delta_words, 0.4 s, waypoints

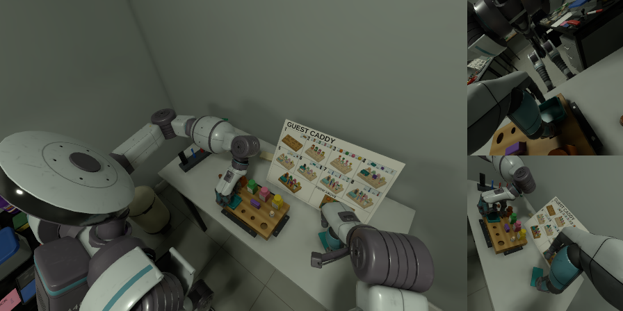R 178 599 211, 0 100 -1, 9 1 100, 32, tips 22 21 153, 21 95 155, 9 54 93. L -119 775 453, 0 100 -1, 64 0 77, 37, tips 22 -19 153, 21 -95 154, 9 -56 78. Camera 1634, -10 74 66, 99 13 0

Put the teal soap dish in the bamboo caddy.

R right 0 open 1t500500500i500500500m500500500 L up 15 open 9t500506500i500493500m500501505
